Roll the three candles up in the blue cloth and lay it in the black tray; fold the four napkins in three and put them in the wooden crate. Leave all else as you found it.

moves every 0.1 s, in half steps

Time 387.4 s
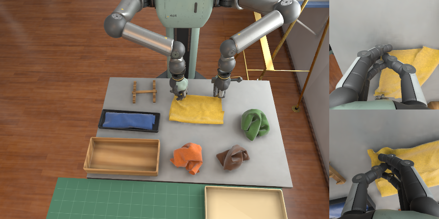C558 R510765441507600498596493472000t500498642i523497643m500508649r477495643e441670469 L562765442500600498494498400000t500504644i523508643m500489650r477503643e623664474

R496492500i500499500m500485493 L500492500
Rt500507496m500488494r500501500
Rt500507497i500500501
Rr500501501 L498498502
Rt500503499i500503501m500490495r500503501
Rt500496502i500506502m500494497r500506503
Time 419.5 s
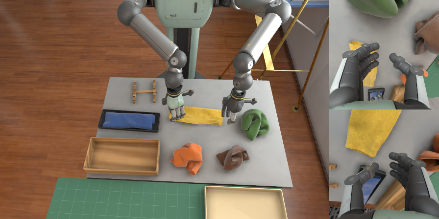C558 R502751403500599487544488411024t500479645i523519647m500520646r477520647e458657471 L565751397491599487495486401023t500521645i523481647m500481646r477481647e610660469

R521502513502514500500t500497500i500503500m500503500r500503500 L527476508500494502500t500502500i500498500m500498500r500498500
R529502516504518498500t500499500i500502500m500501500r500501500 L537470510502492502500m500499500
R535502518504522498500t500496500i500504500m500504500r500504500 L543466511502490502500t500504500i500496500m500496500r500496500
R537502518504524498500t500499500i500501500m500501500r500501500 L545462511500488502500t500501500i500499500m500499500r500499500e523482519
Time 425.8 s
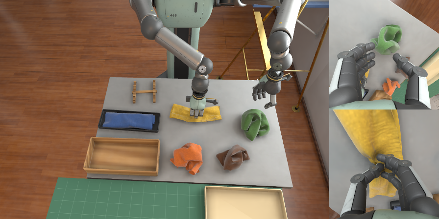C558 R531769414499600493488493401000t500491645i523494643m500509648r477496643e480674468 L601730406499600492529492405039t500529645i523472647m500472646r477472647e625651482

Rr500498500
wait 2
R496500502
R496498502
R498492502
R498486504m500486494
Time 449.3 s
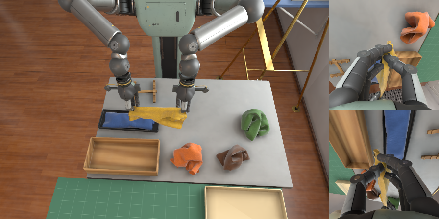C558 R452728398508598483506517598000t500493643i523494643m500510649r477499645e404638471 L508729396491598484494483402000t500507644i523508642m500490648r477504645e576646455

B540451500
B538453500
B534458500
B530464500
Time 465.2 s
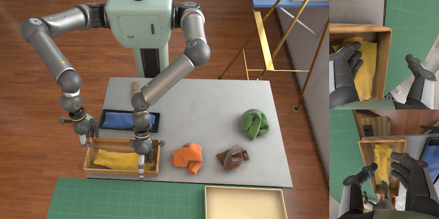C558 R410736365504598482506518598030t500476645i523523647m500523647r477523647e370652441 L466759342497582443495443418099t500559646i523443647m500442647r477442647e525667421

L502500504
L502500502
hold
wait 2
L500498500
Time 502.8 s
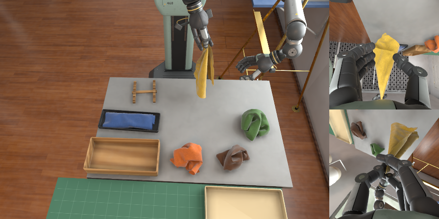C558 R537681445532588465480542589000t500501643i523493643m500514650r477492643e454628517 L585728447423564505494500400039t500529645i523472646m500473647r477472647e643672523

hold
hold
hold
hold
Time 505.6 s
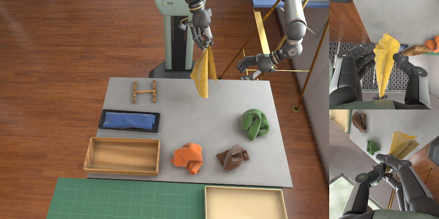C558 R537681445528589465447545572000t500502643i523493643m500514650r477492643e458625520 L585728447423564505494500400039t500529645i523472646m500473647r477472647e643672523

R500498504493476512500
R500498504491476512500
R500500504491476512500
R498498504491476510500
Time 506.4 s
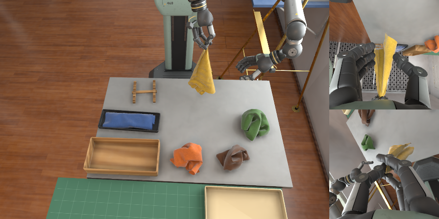C558 R538681446524590463418539541000t500502643i523493643m500514650r477492643e461622524 L585728447423564505494500400039t500529645i523472646m500473647r477472647e643672523

R498498504493476512500
R498498504493476510500
R500498504491476510500
R498498504491476512500
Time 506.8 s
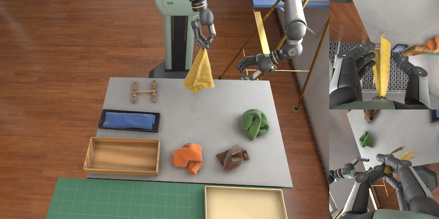C558 R538681446523589461409534522000t500502643i523493643m500514650r477492643e462620526 L585728447423564505494500400039t500529645i523472646m500473647r477472647e643672523

R498498504493478512500
R500498504493480510500
R498498504494484506500
R498498504496488504500
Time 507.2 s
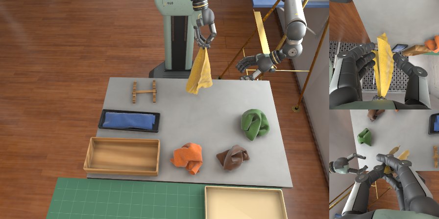C558 R538681447522589460404527507000t500502642i523493643m500514650r477492643e463619527 L585728447423564505494500400039t500529645i523472646m500473647r477472647e643672523

hold
hold
hold
hold
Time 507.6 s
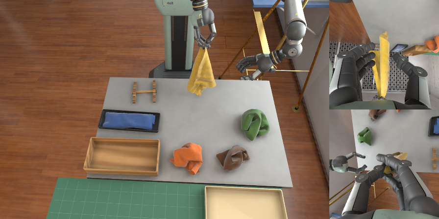C558 R538681447522589460404526504000t500502642i523493643m500514650r477492643e463619527 L585728447423564505494500400039t500529645i523472646m500473647r477472647e643672523

hold
hold
hold
hold
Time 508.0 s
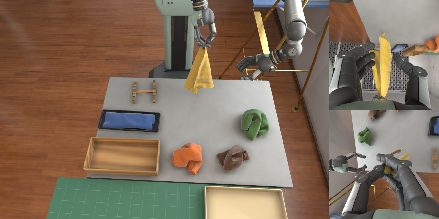C558 R538681447522589460404526504000t500502642i523493643m500514650r477492643e463619527 L585728447423564505494500400039t500529645i523472646m500473647r477472647e643672523

hold
hold
hold
hold
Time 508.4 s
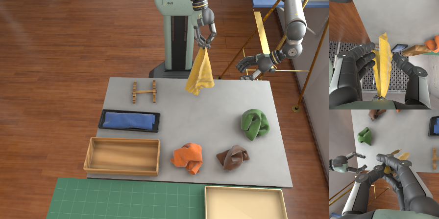C558 R538681447522589460404526504000t500502642i523493643m500514650r477492643e463619527 L585728447423564505494500400039t500529645i523472646m500473647r477472647e643672523

hold
hold
hold
hold
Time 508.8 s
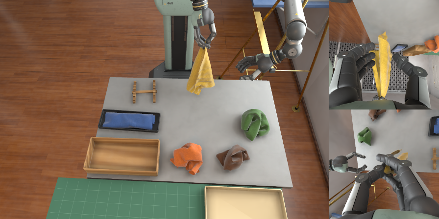C558 R538681447522589460404526504000t500502642i523493643m500514650r477492643e463619527 L585728447423564505494500400039t500529645i523472646m500473647r477472647e643672523

hold
hold
hold
hold
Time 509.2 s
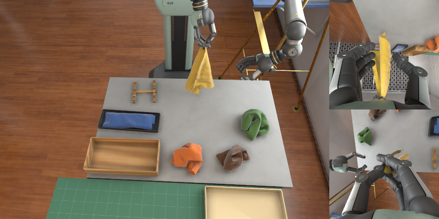C558 R538681447522589460404526504000t500502642i523493643m500514650r477492643e463619527 L585728447423564505494500400039t500529645i523472646m500473647r477472647e643672523

hold
hold
hold
hold
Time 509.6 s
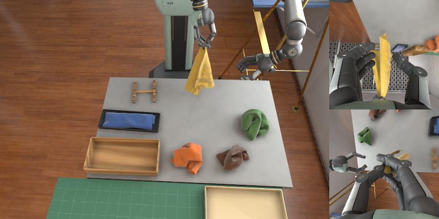C558 R538681447522589460404526504000t500502642i523493643m500514650r477492643e463619527 L585728447423564505494500400039t500529645i523472646m500473647r477472647e643672523

hold
hold
hold
hold
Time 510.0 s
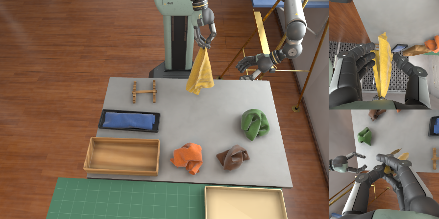C558 R538681447522589460404526504000t500502642i523493643m500514650r477492643e463619527 L585728447423564505494500400039t500529645i523472646m500473647r477472647e643672523

hold
hold
hold
hold
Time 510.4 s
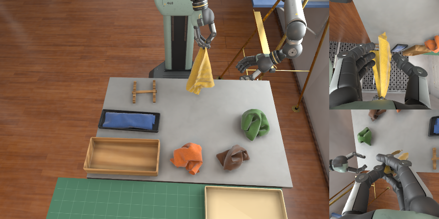C558 R538681447522589460404526504000t500502642i523493643m500514650r477492643e463619527 L585728447423564505494500400039t500529645i523472646m500473647r477472647e643672523

hold
hold
hold
hold
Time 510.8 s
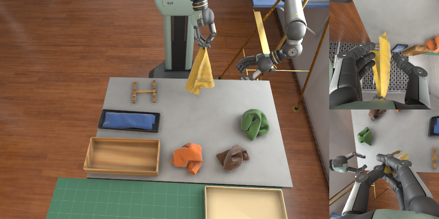C558 R538681447522589460404526504000t500502642i523493643m500514650r477492643e463619527 L585728447423564505494500400039t500529645i523472646m500473647r477472647e643672523

hold
hold
hold
hold
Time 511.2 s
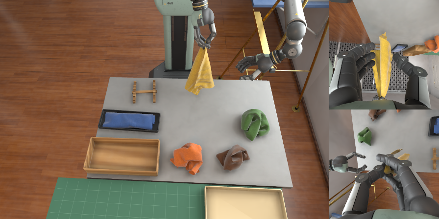C558 R538681447522589460404526504000t500502642i523493643m500514650r477492643e463619527 L585728447423564505494500400039t500529645i523472646m500473647r477472647e643672523

R494498500 L490498505500498500500
R488498497500502500500 L480500505500498502500
R484498493 L468500506500496504500
R479498489500504498500 L460498506500494504500
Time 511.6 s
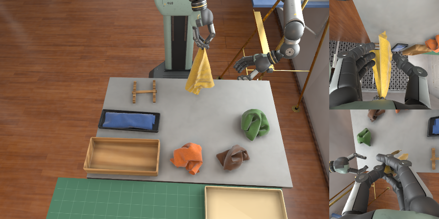C558 R537681446522589460404526505000t500502642i523493643m500514650r477492643e463619527 L581728447422563503496500400039t500529645i523472646m500473647r477472647e644674524

R477498487502504496500 L454498508500492504500
R475498487502504498500 L448498511498492504500
R473496485502506498500 L446500511498492506500
R475496485 L448500511498492506500
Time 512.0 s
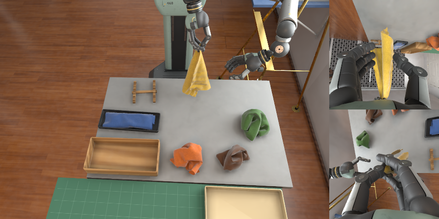C558 R532681442522589460404528509000t500502642i523493643m500514650r477492643e460620526 L571728449420560499502500400039t500529645i523472646m500473647r477472647e647679527

R475498485500504498500 L450498509498490506500
R475498485502506496500 L448498509498492506500
R473496485 L448498511500492506500
R473496485502504498500 L448498511500492506500e504506502
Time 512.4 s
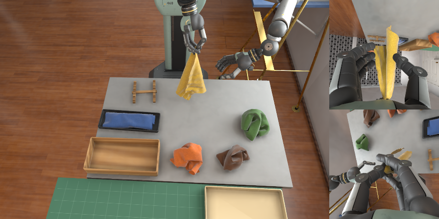C558 R528680439523589460405530512000t500502642i523493643m500514650r477492643e457621525 L561728450418557494507500400039t500529645i523472646m500473647r477472647e648683529

R475496487500504498500 L448498511498492506500
R475498487500506498500 L448498509498492506500
R475498487502506496500 L448500509500492506500
R475498485 L448500509498492506500
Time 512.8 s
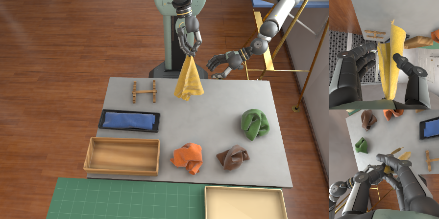C558 R522680435523589460406531516000t500502642i523493643m500514650r477492643e455621524 L549728452416553488514500401039t500529645i523472646m500473647r477472647e648684529

R475498487502504498500 L452500510498492504500
R479498489502504498500 L458500510500492504500
R484496493500504498500 L468498508
R488496495 L476500505498496502500
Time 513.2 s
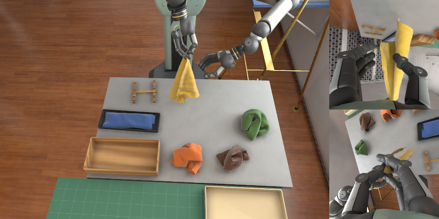C558 R518680432523589461407533519000t500502642i523493643m500514650r477492643e454622523 L540729453416551484519501402039t500529645i523472646m500473647r477472647e648686527

L486498505498498502500
hold
hold
hold
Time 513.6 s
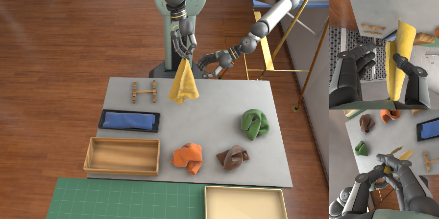C558 R517680431523589461407533519000t500502642i523493643m500514650r477492643e453622523 L539729454415550483520500402039t500529645i523472646m500473647r477472647e648687527

hold
hold
R496498502
R494498502
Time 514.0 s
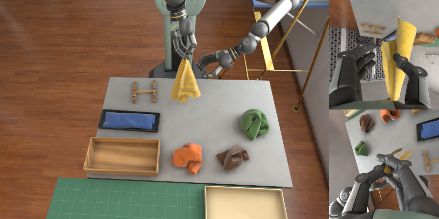C558 R517680431523589460407533519000t500502642i523493643m500514650r477492643e453622523 L539729454415550483520500402039t500529645i523472646m500473647r477472647e648687527

hold
hold
hold
hold
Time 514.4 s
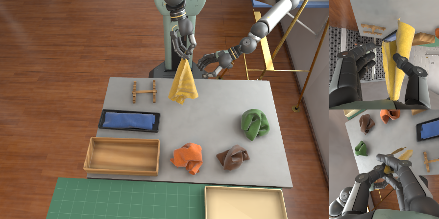C558 R517680431523589460407533519000t500502642i523493643m500514650r477492643e453622523 L539729454415550483520500402039t500529645i523472646m500473647r477472647e648687527

hold
hold
hold
hold
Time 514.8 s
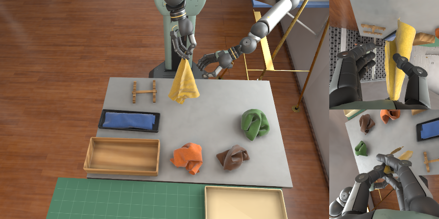C558 R517680431523589460407533519000t500502642i523493643m500514650r477492643e453622523 L539729454415550483520500402039t500529645i523472646m500473647r477472647e648687527

hold
hold
hold
hold
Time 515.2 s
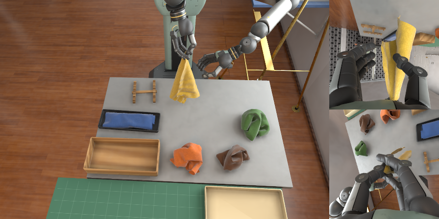C558 R517680431523589460407533519000t500502642i523493643m500514650r477492643e453622523 L539729454415550483520500402039t500529645i523472646m500473647r477472647e648687527

hold
hold
hold
hold
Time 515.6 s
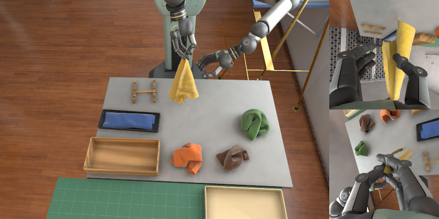C558 R517680431523589460407533519000t500502642i523493643m500514650r477492643e453622523 L539729454415550483520500402039t500529645i523472646m500473647r477472647e648687527

hold
hold
hold
hold
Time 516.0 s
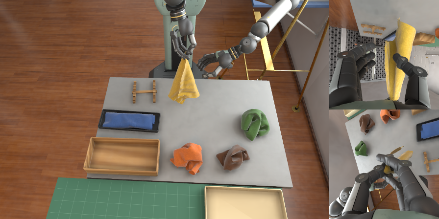C558 R517680431523589460407533519000t500502642i523493643m500514650r477492643e453622523 L539729454415550483520500402039t500529645i523472646m500473647r477472647e648687527

hold
hold
hold
hold
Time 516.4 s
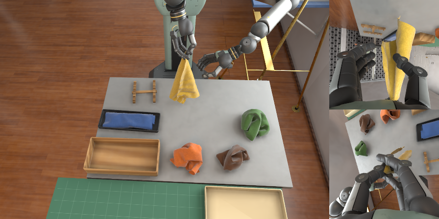C558 R517680431523589460407533519000t500502642i523493643m500514650r477492643e453622523 L539729454415550483520500402039t500529645i523472646m500473647r477472647e648687527

hold
hold
hold
hold
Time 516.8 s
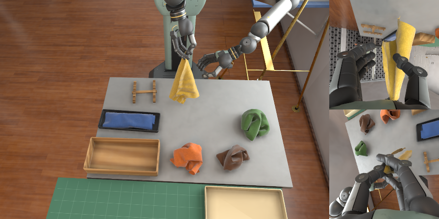C558 R517680431523589460407533519000t500502642i523493643m500514650r477492643e453622523 L539729454415550483520500402039t500529645i523472646m500473647r477472647e648687527

hold
hold
hold
hold
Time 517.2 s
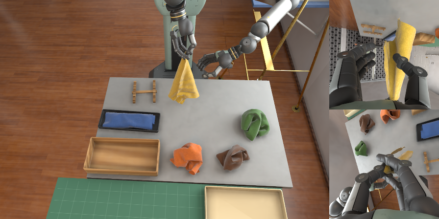C558 R517680431523589460407533519000t500502642i523493643m500514650r477492643e453622523 L539729454415550483520500402039t500529645i523472646m500473647r477472647e648687527

hold
hold
hold
hold
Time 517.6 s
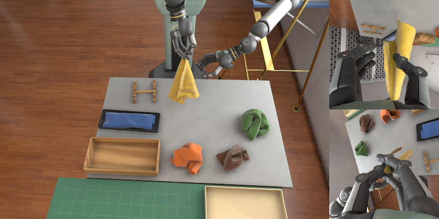C558 R517680431523589460407533519000t500502642i523493643m500514650r477492643e453622523 L539729454415550483520500402039t500529645i523472646m500473647r477472647e648687527

hold
hold
hold
hold
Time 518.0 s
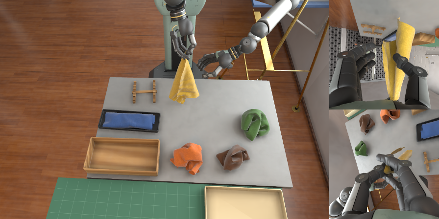C558 R517680431523589460407533519000t500502642i523493643m500514650r477492643e453622523 L539729454415550483520500402039t500529645i523472646m500473647r477472647e648687527

hold
L490502501
L482506499
L474510497
L468512496t500499500i500501500m500501500r500501500
